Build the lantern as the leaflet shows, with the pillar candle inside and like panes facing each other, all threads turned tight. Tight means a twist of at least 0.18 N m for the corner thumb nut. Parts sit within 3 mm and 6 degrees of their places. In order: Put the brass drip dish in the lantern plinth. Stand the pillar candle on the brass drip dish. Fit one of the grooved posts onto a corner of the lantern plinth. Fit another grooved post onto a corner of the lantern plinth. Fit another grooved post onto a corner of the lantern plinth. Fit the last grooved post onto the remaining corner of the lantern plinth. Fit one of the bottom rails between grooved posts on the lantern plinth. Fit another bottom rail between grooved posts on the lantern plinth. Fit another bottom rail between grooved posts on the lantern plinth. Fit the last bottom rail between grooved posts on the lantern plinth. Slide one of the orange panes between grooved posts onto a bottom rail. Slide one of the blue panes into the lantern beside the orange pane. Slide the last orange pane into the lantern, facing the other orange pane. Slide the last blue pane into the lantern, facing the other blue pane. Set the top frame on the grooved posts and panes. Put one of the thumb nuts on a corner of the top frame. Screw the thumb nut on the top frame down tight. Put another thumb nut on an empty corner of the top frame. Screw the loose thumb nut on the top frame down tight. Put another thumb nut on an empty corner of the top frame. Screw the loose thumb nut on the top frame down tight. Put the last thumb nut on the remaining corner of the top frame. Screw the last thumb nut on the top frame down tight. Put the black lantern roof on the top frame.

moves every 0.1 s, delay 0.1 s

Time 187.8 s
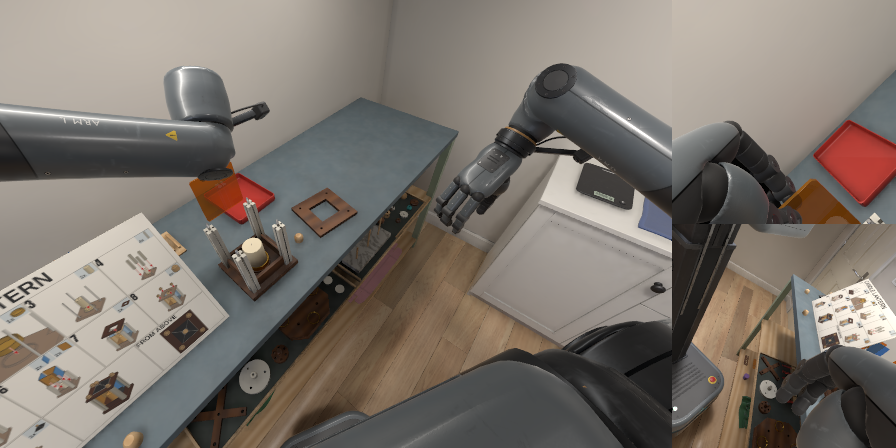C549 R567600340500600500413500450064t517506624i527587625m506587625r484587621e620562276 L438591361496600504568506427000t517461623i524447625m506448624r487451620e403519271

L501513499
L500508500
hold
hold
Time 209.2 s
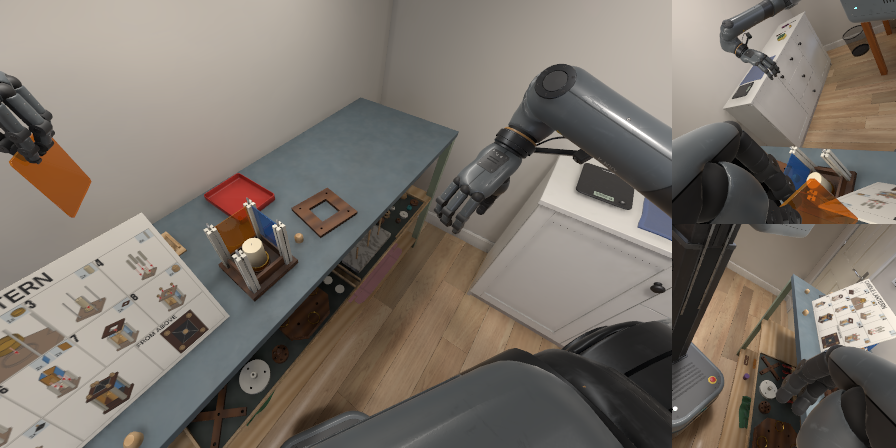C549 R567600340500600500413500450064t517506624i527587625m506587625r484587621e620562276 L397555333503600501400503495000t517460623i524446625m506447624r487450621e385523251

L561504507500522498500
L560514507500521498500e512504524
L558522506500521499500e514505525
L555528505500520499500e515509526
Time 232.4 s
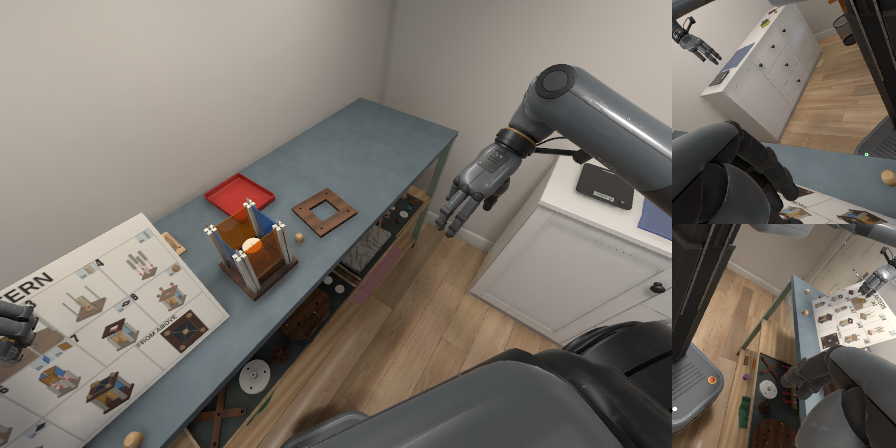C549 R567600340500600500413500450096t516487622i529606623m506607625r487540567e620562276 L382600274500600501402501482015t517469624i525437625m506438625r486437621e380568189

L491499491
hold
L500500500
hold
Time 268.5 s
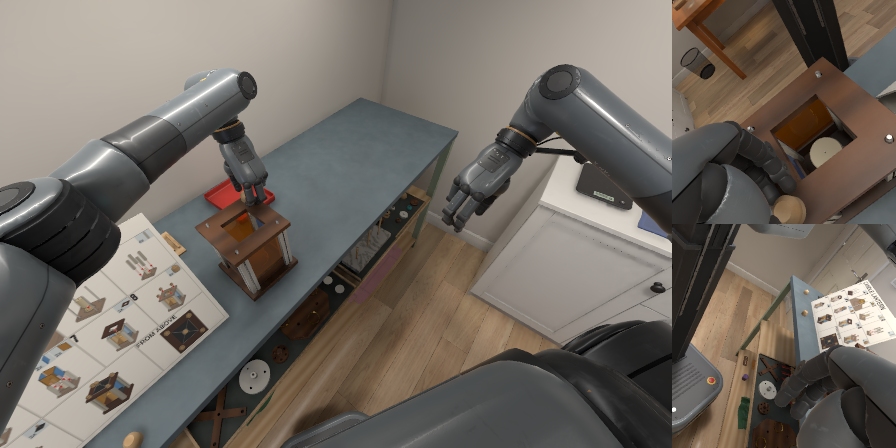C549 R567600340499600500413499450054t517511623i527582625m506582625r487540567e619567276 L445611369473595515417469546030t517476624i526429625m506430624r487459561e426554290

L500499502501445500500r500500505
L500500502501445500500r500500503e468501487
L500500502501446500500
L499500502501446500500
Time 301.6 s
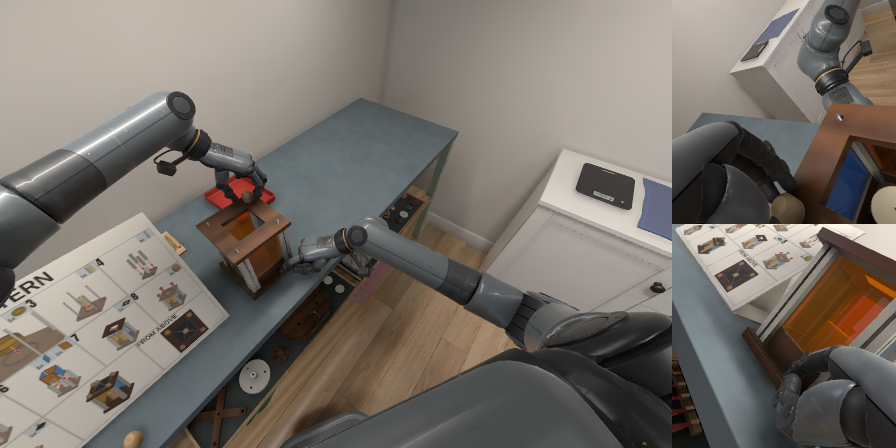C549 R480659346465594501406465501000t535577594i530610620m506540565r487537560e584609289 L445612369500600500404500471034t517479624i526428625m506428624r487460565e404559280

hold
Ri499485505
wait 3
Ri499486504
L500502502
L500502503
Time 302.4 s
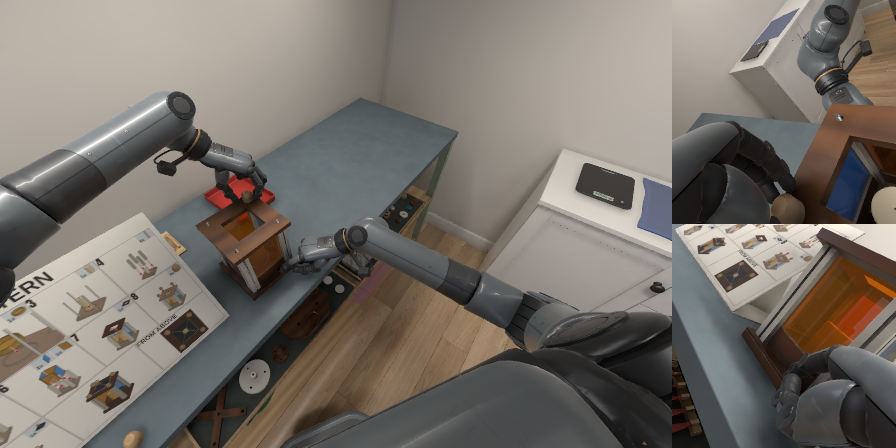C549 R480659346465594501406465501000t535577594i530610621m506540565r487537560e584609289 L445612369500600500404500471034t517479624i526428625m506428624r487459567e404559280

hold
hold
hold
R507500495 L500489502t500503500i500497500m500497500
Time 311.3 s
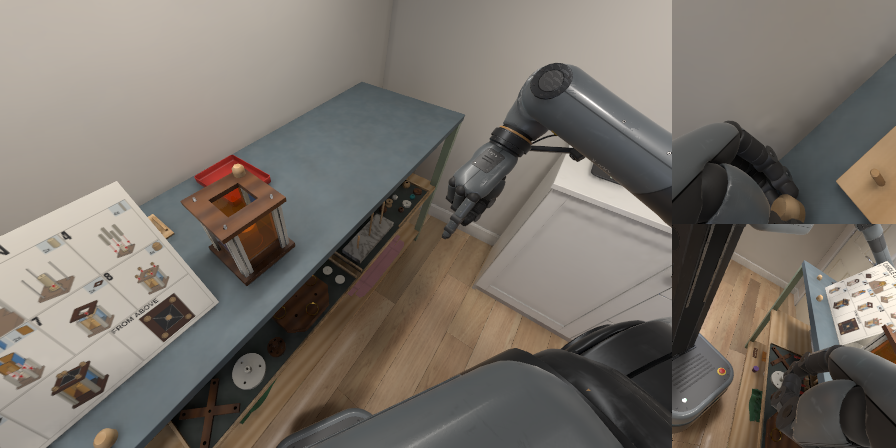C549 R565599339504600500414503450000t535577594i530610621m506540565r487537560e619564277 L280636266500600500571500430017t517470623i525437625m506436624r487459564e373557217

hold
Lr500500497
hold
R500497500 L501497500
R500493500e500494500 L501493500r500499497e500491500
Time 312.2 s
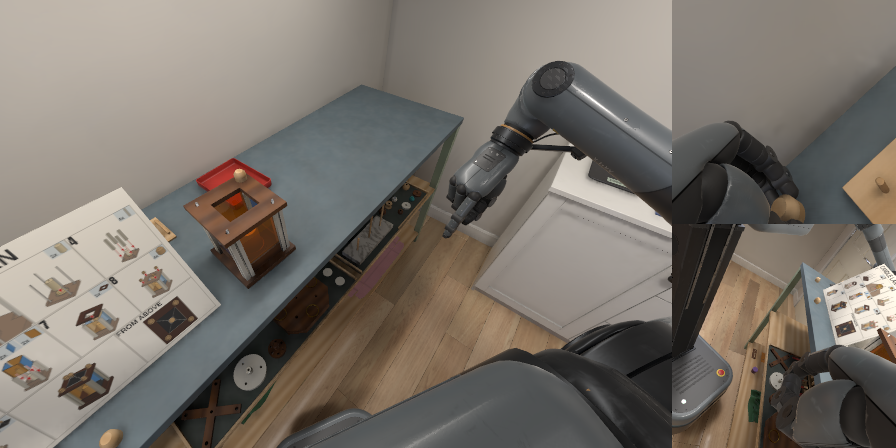C549 R565599339504600500414503450000t535577594i530610621m506540565r487537560e619562277 L280635266500600500571500430017t517470623i525437625m506436624r487458557e373555217

R500474500e500478501 L500473500e500476498
R500475500e500478501 L500475500e500476499
R500481500e500482500 L500482500e500481500
R500484500e500484500 L500484500e500484500
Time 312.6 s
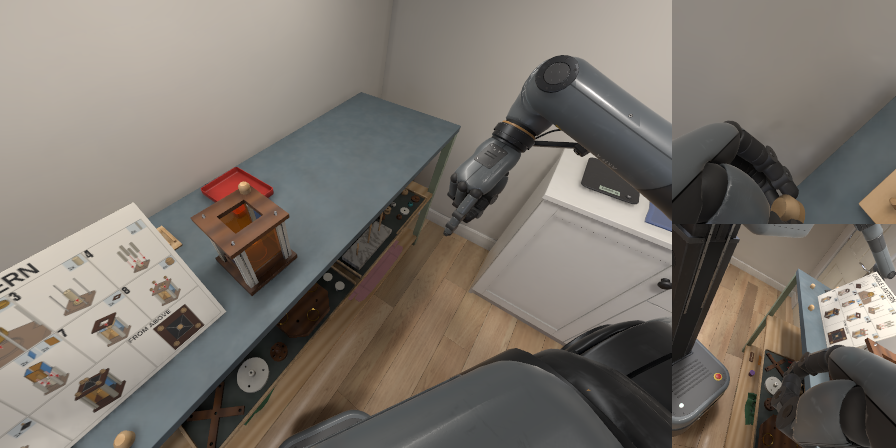C549 R565597339504600500414503450000t535577594i530610621m506540565r487537560e619563277 L280633266500600500571500430017t517470623i525437624m506436624r486457556e373555216

R500484500e500483500 L500484500e500484499
R500484500e500484500 L500484500e500484499
R501485500e500485500 L500485500e501485501
R501484500e500484500 L500483500e501484501
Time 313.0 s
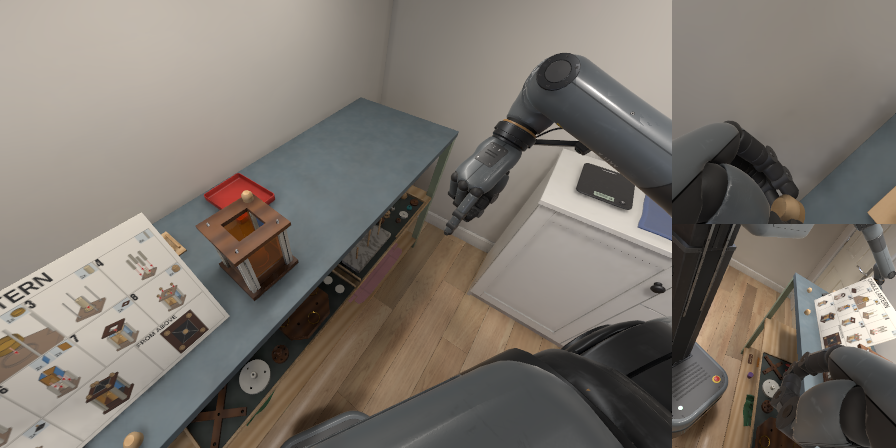C549 R565596339504600500414503450000t535577594i530610621m506540565r487537560e620562277 L280633266500600500571500430017t517470623i525437624m506436624r486457556e373555216

R500481500e500481500 L501481500e500481499
R500480500e500480500 L501481500e500480499
R500481500e500481500 L500481499e500481501
R500481500e500480500 L500480499e500480501
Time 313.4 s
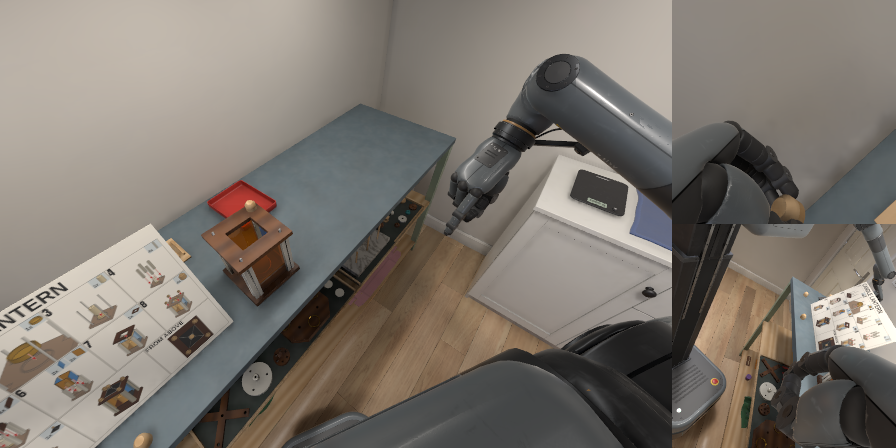C549 R565597339504600500414503450000t535577594i530610621m506540565r487537560e619562277 L280633266500600500571500430017t517470623i525437624m506436624r486457556e373554216

R500480500e500478499 L500479500e500479500
R500478500e500478500 L500477500e500478500
R500477500e500478500 L500477500e500477500
R500478499e500479500 L500478500e500479500
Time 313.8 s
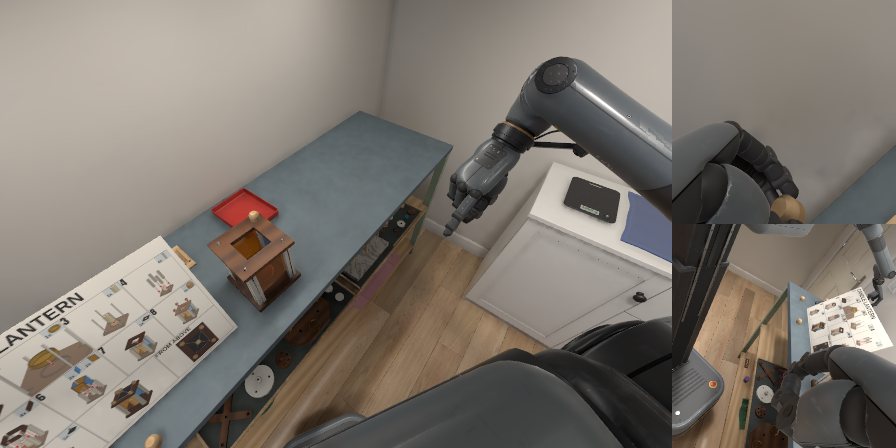C549 R565597339504600500414503450000t535577594i530610621m506540565r487537560e619563277 L280634266500600500571500430017t517470623i525437624m506436624r486457556e373556216

R500479499e500479499 L500479500e500480500
R500479500e500478500 L500479500e500479501
R500478500e500477500 L500478500e500477500
R500479500e500479500 L500479500e500479500
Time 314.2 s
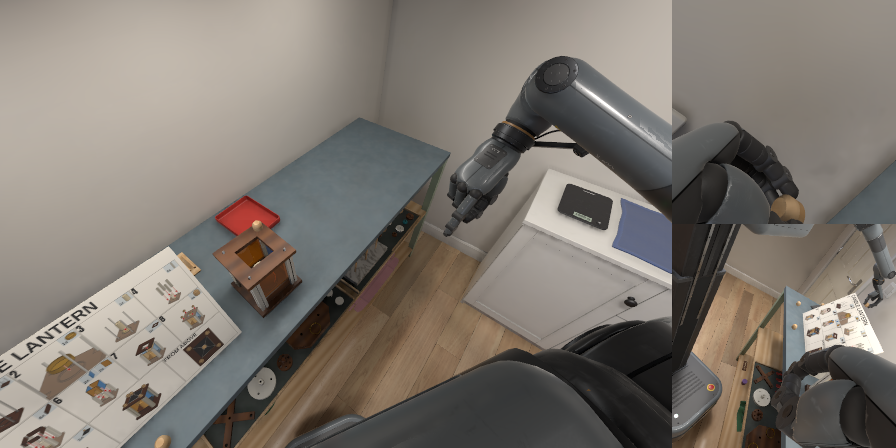C549 R565597339504600500414503450000t535577594i530610621m506540565r487537560e619563277 L280634266500600500571500430017t517470623i525437624m506436624r486457556e373556216

R501482500e500480500 L500482500e500481501
R501486500e500483499 L501486500e500484502
R500490500e500487499 L501490500e500489502
R499495500e500493500 L500495500
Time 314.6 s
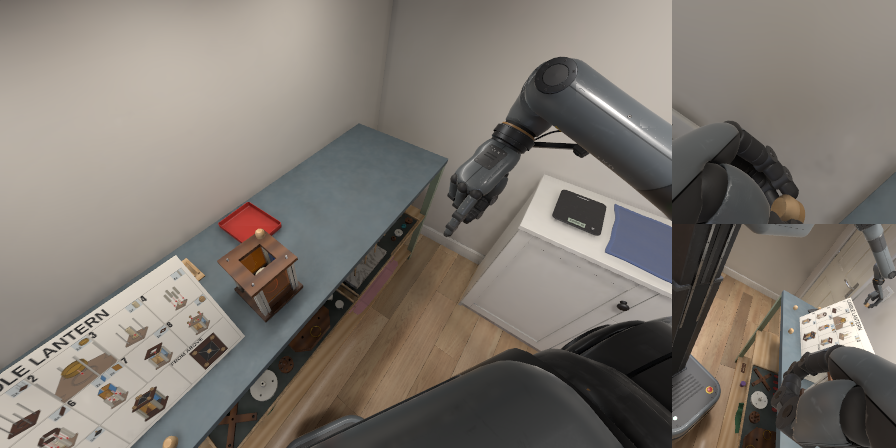C549 R565598339504600500414503450000t535577594i530610621m506540565r487537560e619563277 L280635266500600500571500430017t517470623i525437624m506436624r486457556e373556217

hold
hold
hold
Lt502487497
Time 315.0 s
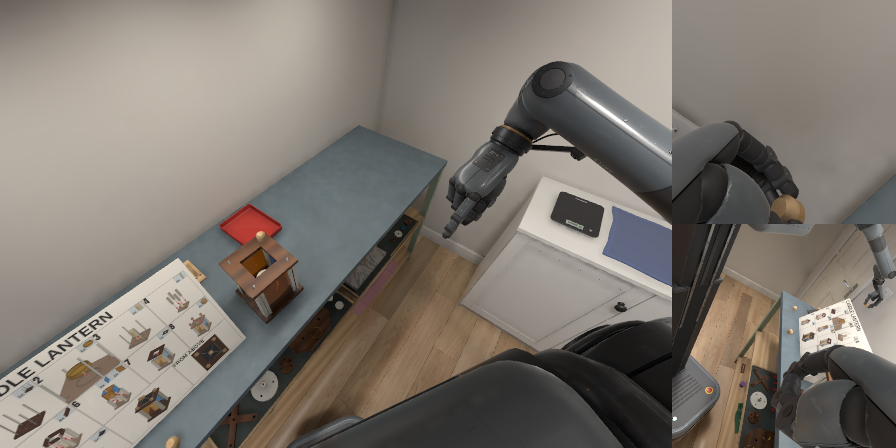C549 R565599339504600500414503450000t535577594i530610621m506540565r487537560e619563277 L280635266500600500571500430017t517470623i525437624m506436624r486457556e373557217

hold
hold
Le501507494
L500500499
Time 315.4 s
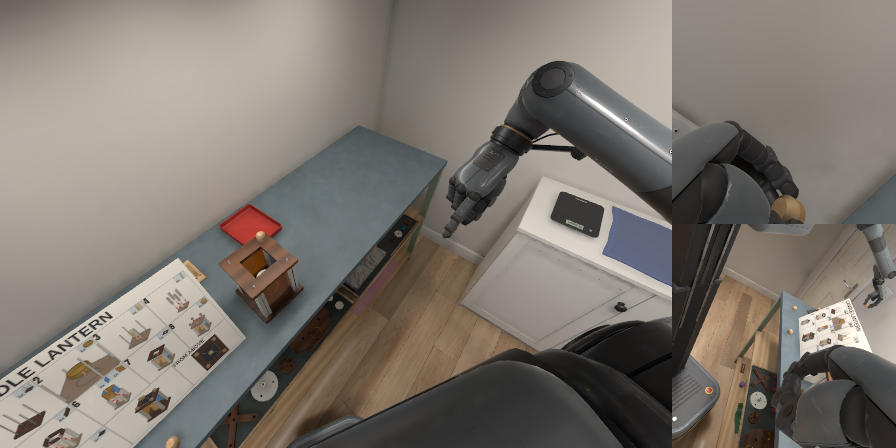C549 R565599339504600500414503450000t535577594i530610621m506540565r487537560e619563277 L280635266500600500571500430017t517470624i525437624m506437624r486457556e373558216

Le502510492
Le502514492
Le503514493
L499500499e503514496
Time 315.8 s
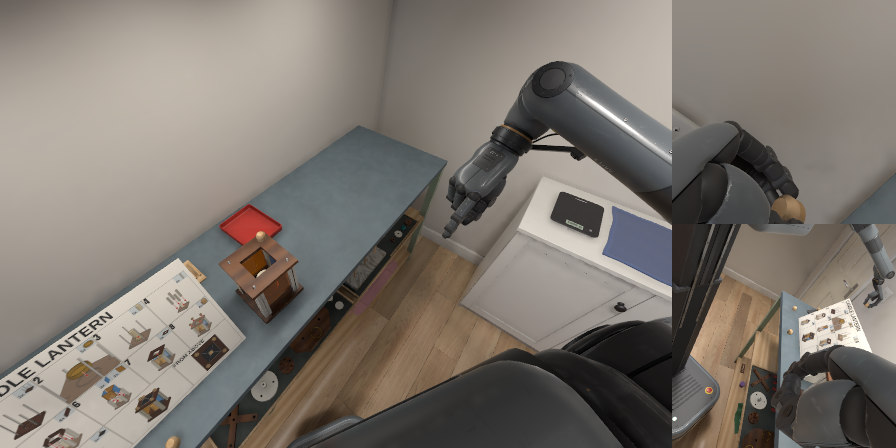C549 R565599339504600500414503450000t535577594i530610621m506540565r487537560e619563277 L280635266500600499571499430017t517470624i525437625m506437624r486457556e374563213

Le504515497
L500500499e503516497
Le504516498
L500500499e505517501
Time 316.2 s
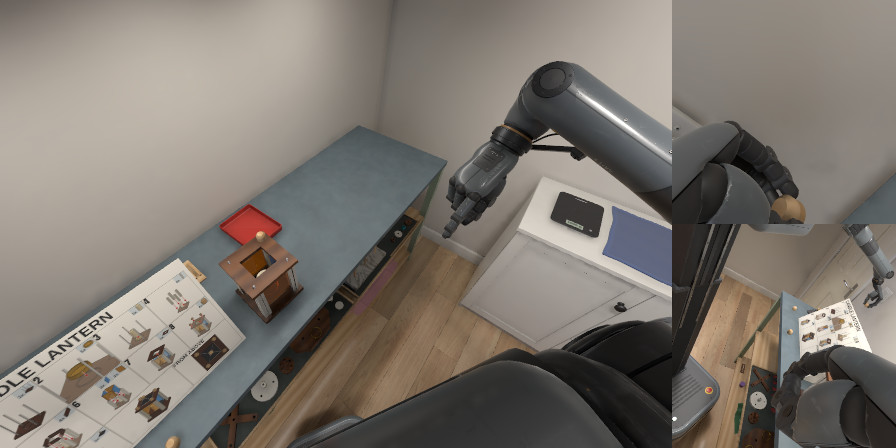C549 R565599339504600500414503450000t535577594i530610621m506540565r487537560e619563277 L280635266500600499571499429017t517470624i525437625m506437624r486457556e376570212

Le505517503
Le505517505
L500500500e506516507
Le507516510
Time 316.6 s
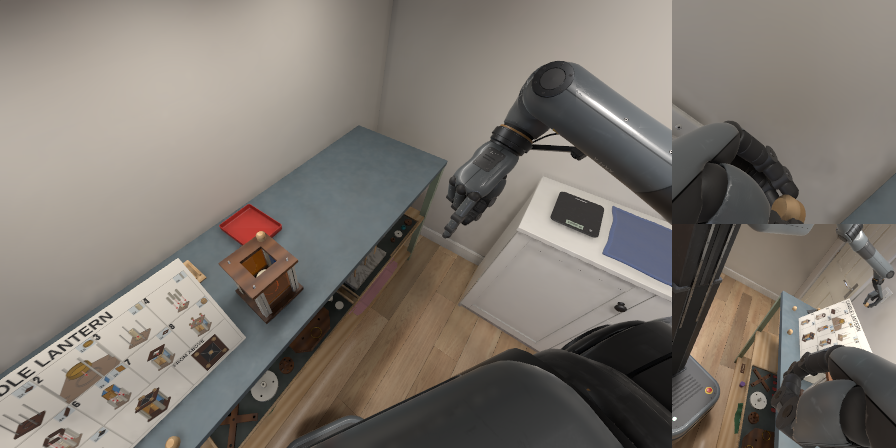C549 R565598339504600500414503450000t535577594i530610621m506540565r487537560e619563277 L280635266500600500571500429017t517470624i525437625m506437624r486457556e378577214

Le506515512
L500500500t501486496e505512513
Li499508498e505511515
L501500500500499500500
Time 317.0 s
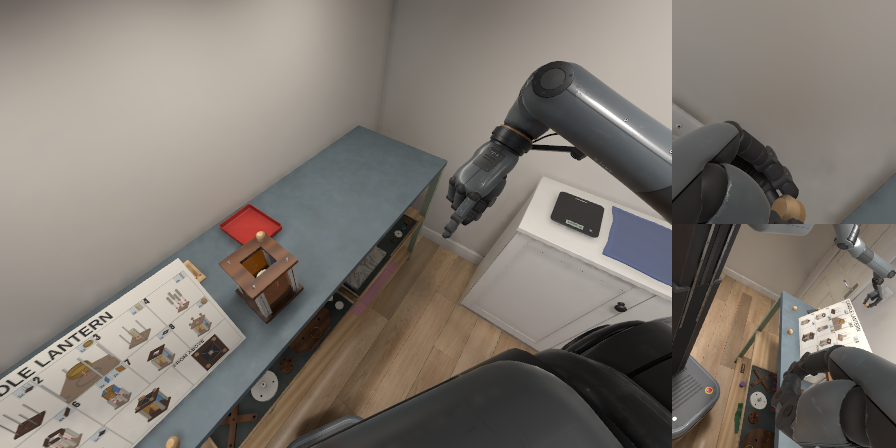C549 R565599339504600500414503450000t535577594i530610621m506540565r487537560e619563277 L280635266500600500571500429017t517470624i525437625m506437624r486457556e380583220

Lt502485495m500508497
Lt502484495i499509497
hold
hold
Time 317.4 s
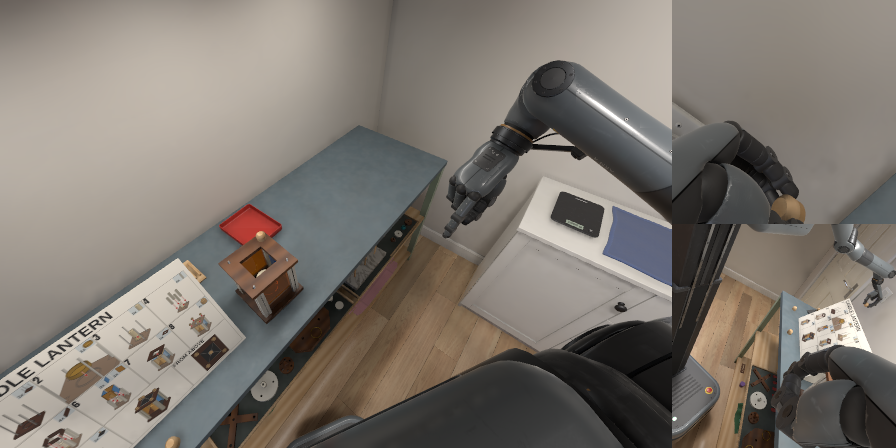C549 R565598339504600500414503450000t535577594i530610621m506540565r487537560e619563277 L280635266500600500571500430017t517470623i525437625m506437624r486457556e380584220

L509500507
L521499514t501487497i499507498m500507498
L535497520t501486496e517528481
L545494526t501484495i499509497m500508497
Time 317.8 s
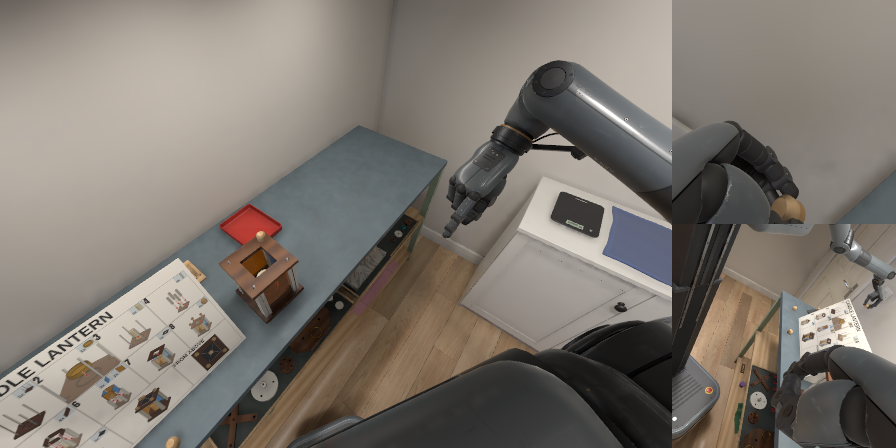C549 R565598339504600500414503450000t535577594i530610621m506540565r487537560e620563276 L287635270500600500571500430017t517470624i525437625m506437624r486457556e385592214

L551492530500501500500t502481494m500509496
L553491532500504500500i499510497
L554490532500506499500
L554489531500507499500t502481494
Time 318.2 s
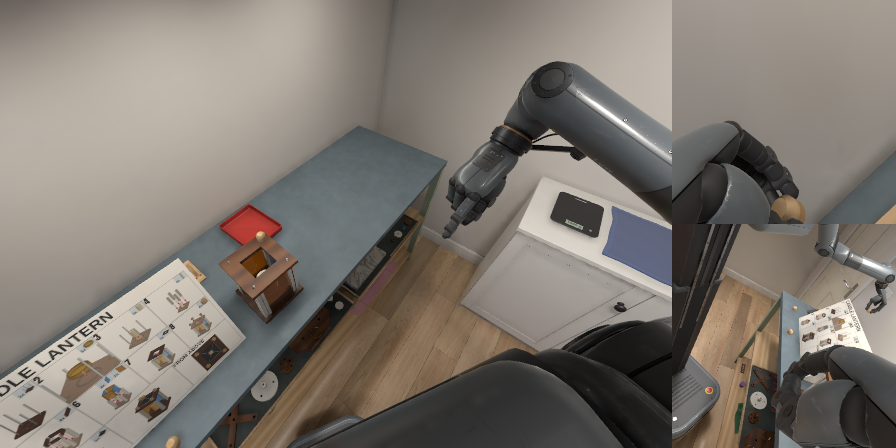C549 R565599339504600500414503450000t535577594i530610621m506540565r487537560e619563277 L309632284499600500568500427016t517470623i525438625m506437624r486457556e393602208

L553488530500507499500
L554487530500508499500
L555486530500508499500
L555487531500508499500
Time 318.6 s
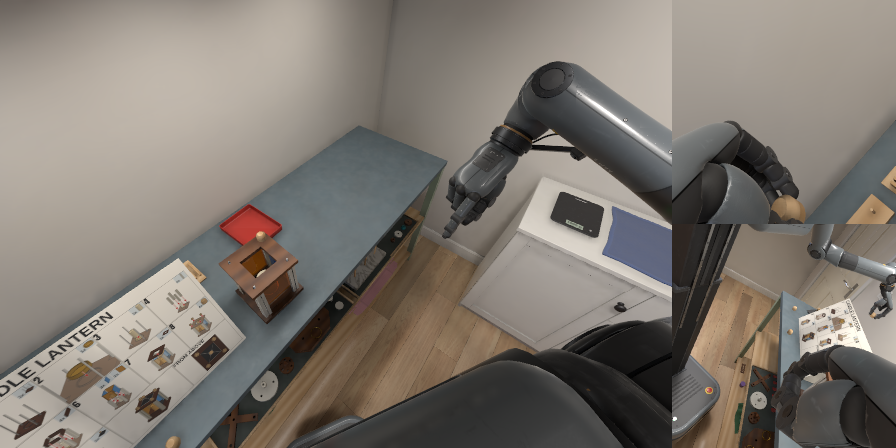C549 R565599339504600500414503450000t535577594i530610621m506540565r487537560e619563277 L333627297500600500560500420016t517470623i525438625m506437624r486457556e398606208

L555487531500509500500
L555487530500509500500
L554488530500509499500
L554489529500509499500
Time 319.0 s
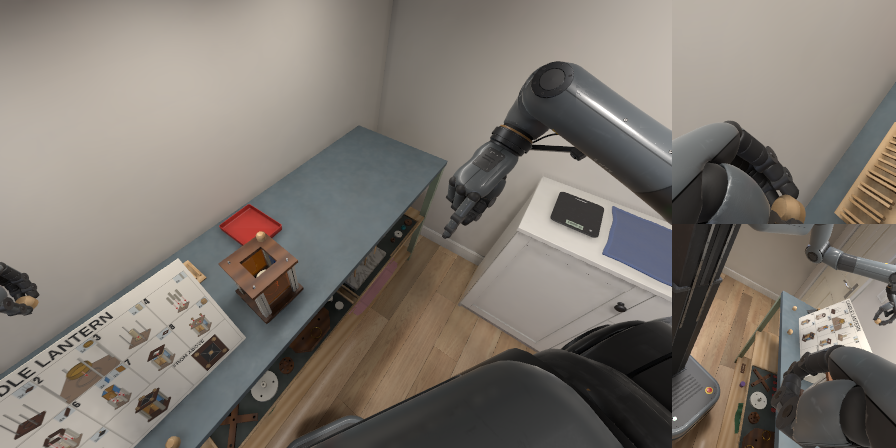C549 R565599339504600500414503450000t535577594i530610621m506540565r487537560e619563277 L358621310499600500549500413016t517470623i525438625m506437624r486457556e400609213

L556490529500509499500
L556492529500509499500
L556495530500510500500
L555497530500510500500
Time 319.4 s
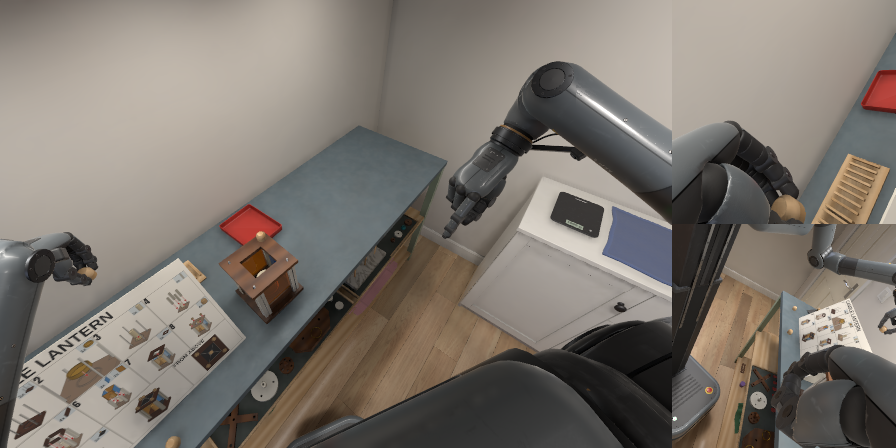C549 R565599339504600500414503450000t535577594i530610621m506540565r487537560e619563277 L380618321500600500539500408016t517470623i525438625m506437624r486457556e401610219

L555501530500509499500
L555506529500509499500
L554514529500509500500
L551521528501508500500
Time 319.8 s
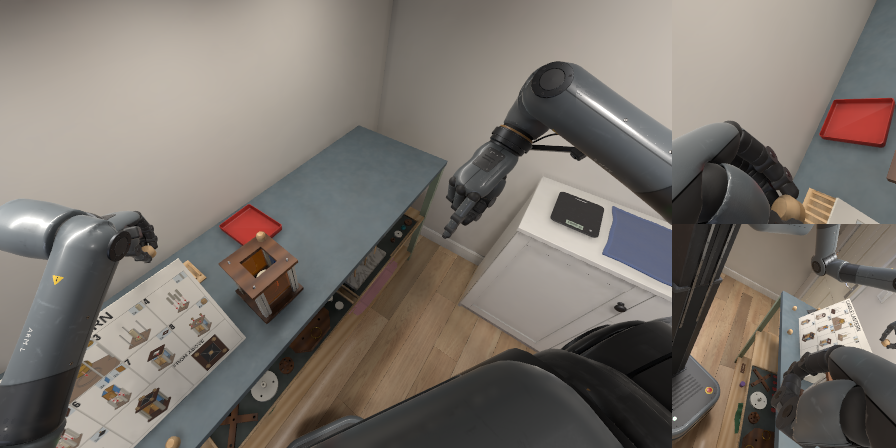C549 R565599339504600500414503450000t535577594i530610621m506540565r487537560e619563277 L404619334500600499525499403016t517470623i525438625m506437624r486457556e405611231

L545532525501506500500
L538541522500504500500
L526544515
L515542509501501499500
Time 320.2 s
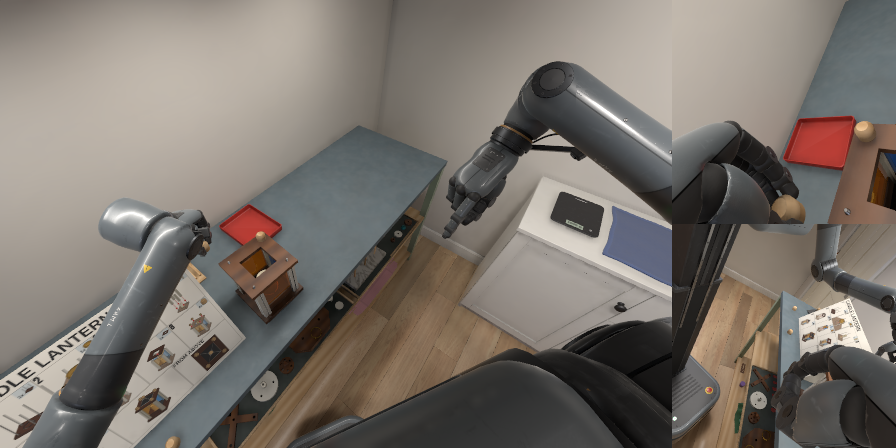C549 R565599339504600500414503450000t535577594i530610621m506540565r487537560e619563276 L426635346499600498515498401016t517470623i525438625m506437624r486457556e414614239

L506533503
L501522500
L499511500
L500504500
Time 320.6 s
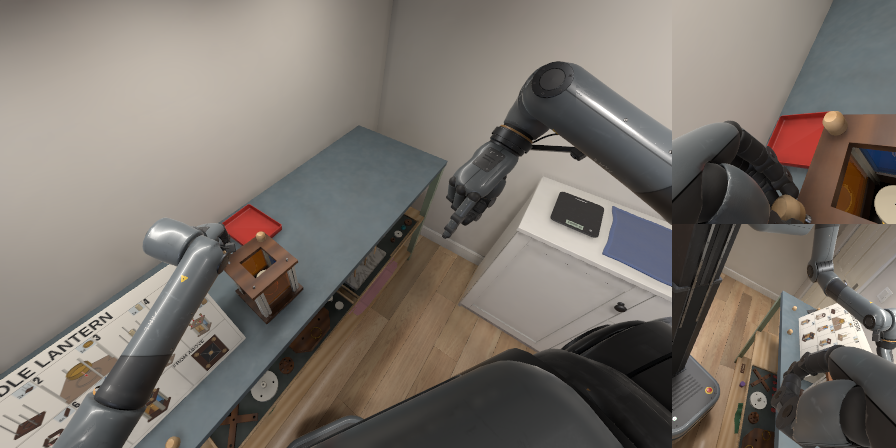C549 R565599339504600500414503450000t535577594i530610621m506540565r487537560e619563277 L429647347500600499515499401016t517470623i525438625m506437624r486457556e416616237

hold
hold
hold
L499502500
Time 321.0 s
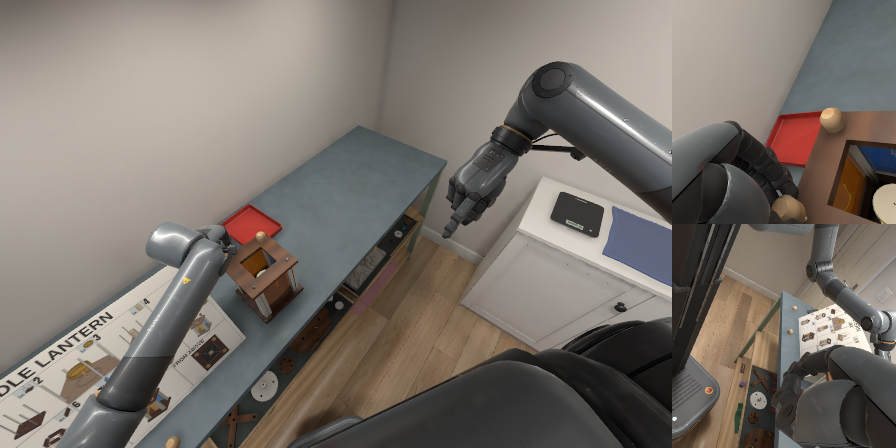C549 R565599339504600500414503450000t535577594i530610621m506540565r487537560e619563276 L429648347500600499515499401016t517470623i525438625m506437624r486457556e416616237

L500504501
L501506501501500500500
L500505502
L500505501
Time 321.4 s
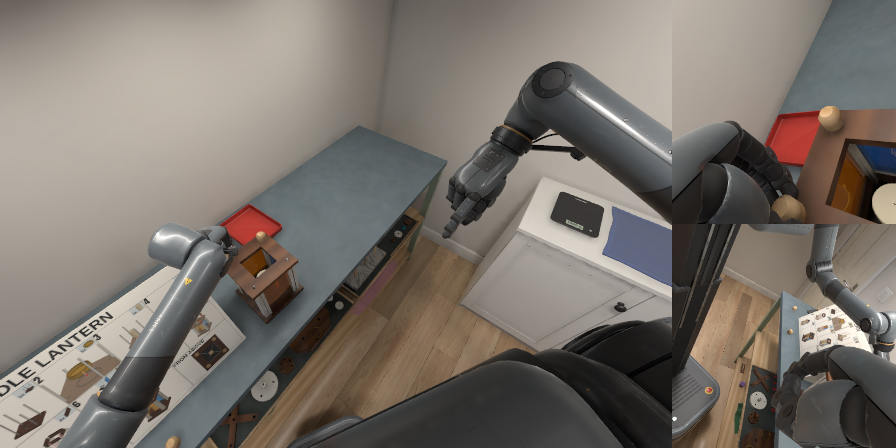C549 R565599339504600500414503450000t535577594i530610621m506540565r487537560e619563277 L429650348500600500515500401016t517470623i525438625m506437624r486457556e417616237

L500505501
L500506500
L500505500
L500500500
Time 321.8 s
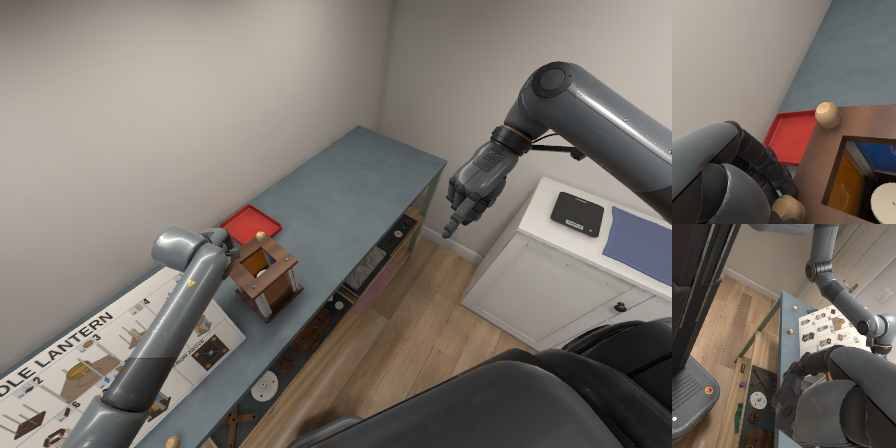C549 R565599339504600500414503450000t535577594i530610621m506540565r487537560e619563277 L429652348500600500515500401016t517470623i525438625m506437624r486457556e417616237

hold
hold
hold
hold
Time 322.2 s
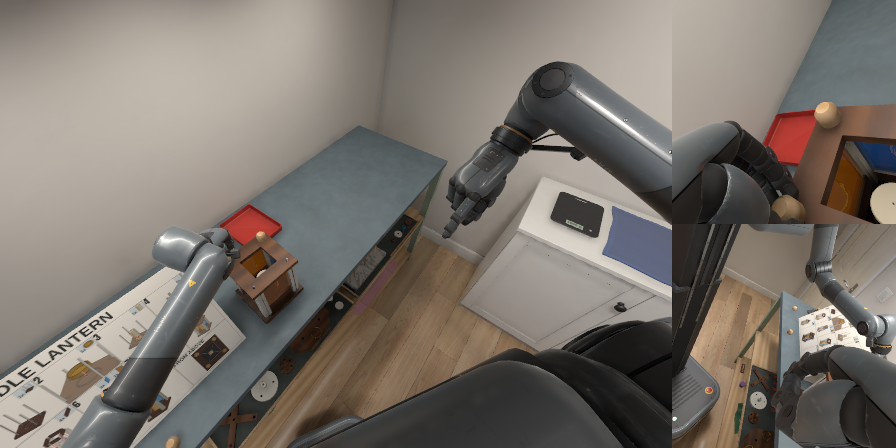C549 R565599339504600500414503450000t535577594i530610621m506540565r487537560e619563277 L429651348500600500515500401016t517470623i525438625m506437624r486457556e417616237

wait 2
L499500499500512500500
L500501499500531500500
L500501499500543500500
L500502499500546500500
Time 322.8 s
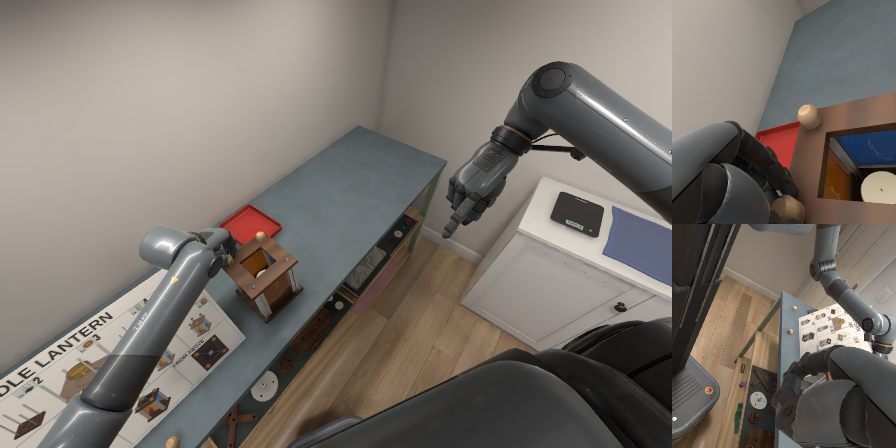C549 R565599339503600500414503450000t535577594i530610621m506540565r487537560e619563277 L429652348500600500485500401016t517470623i525438625m506437624r486457556e412614237

L500502500500546500500
L500502500500546500500
L500502500500547499500
L501501500499547499500
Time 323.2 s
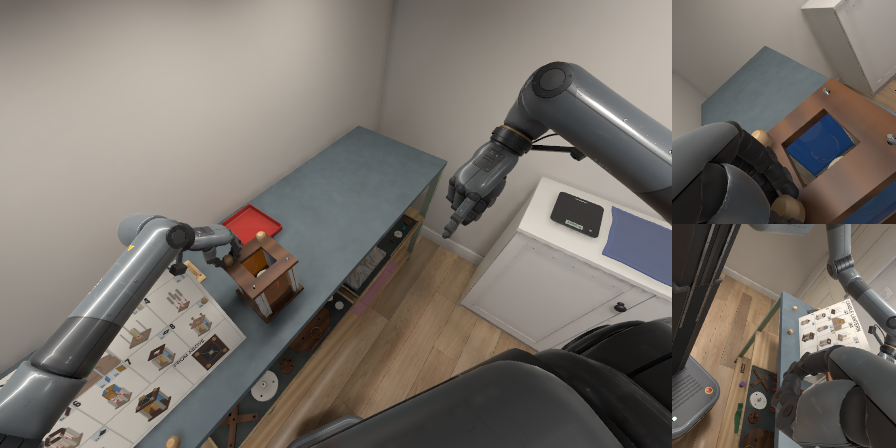C549 R565599339504600500414503450000t535577594i530610621m506540565r487537560e619563277 L428652348499600501420500441016t517470623i525438625m506437624r486457556e400600248

L501501500499534499500
L501501500500515499500
L502501499500504500500
hold
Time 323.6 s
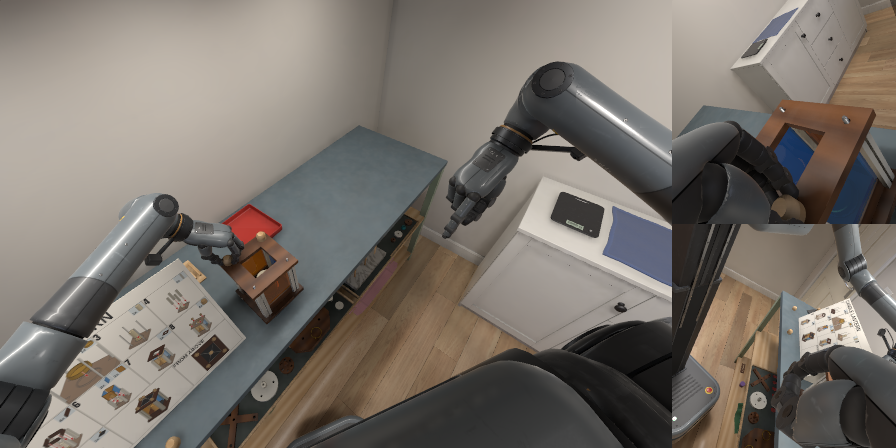C549 R565599339504600500414503450000t535577594i530610621m506540565r487537560e619563276 L428651348500600501405500468016t518470624i525438625m506437624r486457556e401595255

L502501500t502482494m500508497
Lt501491498i500505499m500504499
L501501500499499500500t501500500i500499500m500499500
L501501500499497501500t500501500
L501501500499494501500t500501500i500498500m500498500
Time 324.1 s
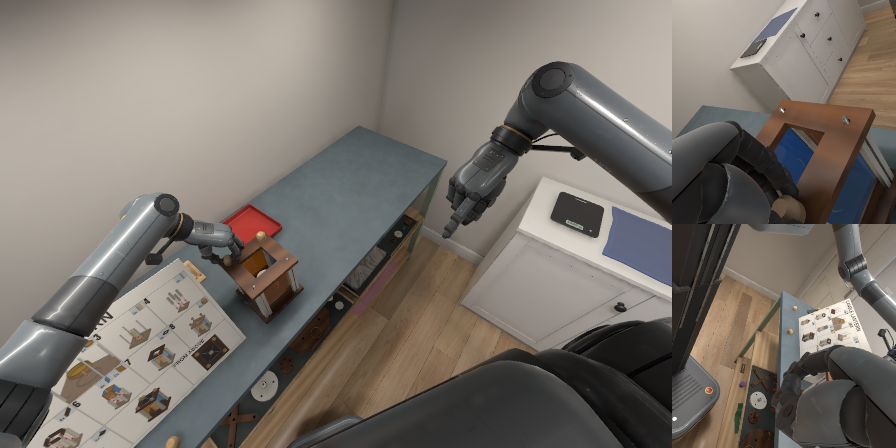C549 R565599339504600500414503450000t535577594i530610621m506540565r487537560e619563277 L428651348500600500406500466019t518471624i525437625m506436624r486457556e401595256

L501500500498482504500t500501500i500498500m500498500e499509488
L501499501495465508500t500502500i500496500m500496500
L501498502493454510500t500505500i501493500m500494500r500501504
L502497502491451509500i501495500m500496500r500501505
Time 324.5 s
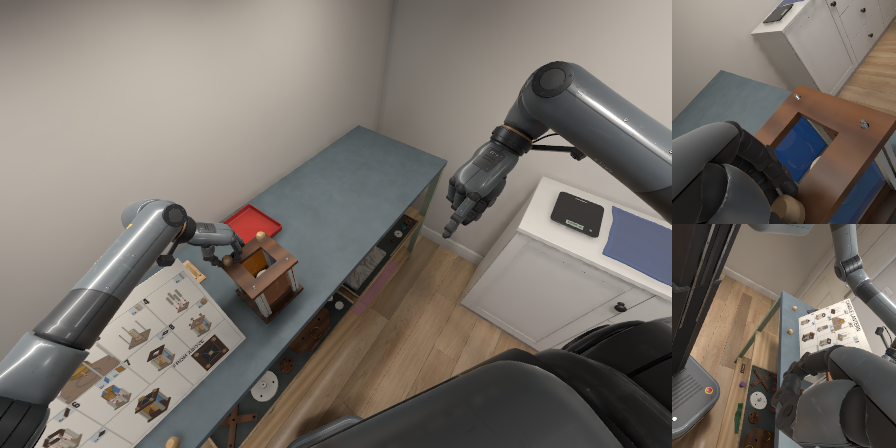C549 R565599339504600500414503450000t535577594i530610621m506540565r487537560e620563276 L428651348493599492425489435024t517474624i525434625m506433624r486457556e401599250

L502497503490450507500m500497500r500501505
L500499504489450505500t500501500r500501506
L499500503491450503500r500501505
L498499502495450501500t500499500r500501504
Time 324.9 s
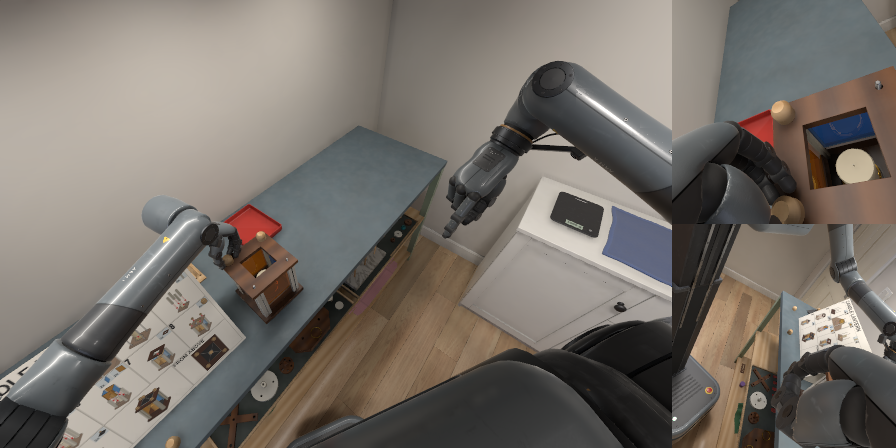C549 R565599339504600500414503450000t535577594i530610621m506540565r487537560e619563277 L429651349498596472490472405032t517478624i526429625m506429624r487459564e407603253

L497499500498449500500
L497500498499449500500r500500501
L498500498499449501500
L498500499499449501500
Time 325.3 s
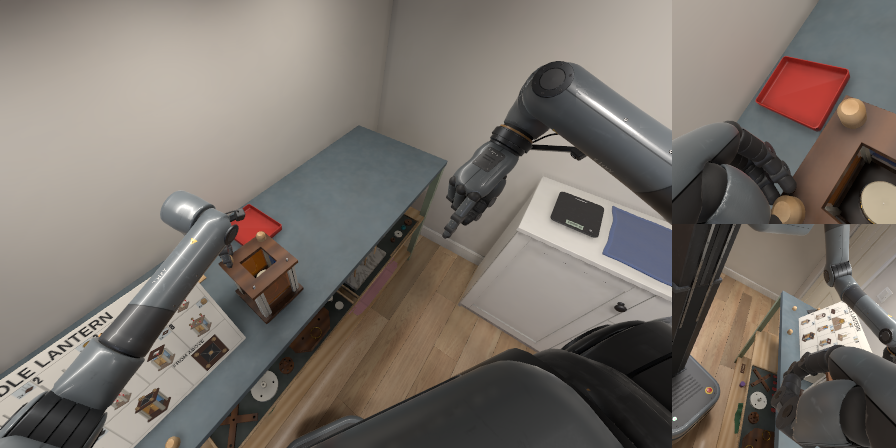C549 R565599339504600500414503450000t535577594i530610621m506540565r487537560e619563277 L429650349518595474551468420031t517477624i526429625m506429624r487460566e414607253

L499500499500463501500
L499501499500483501500
L499501500499496501500
hold
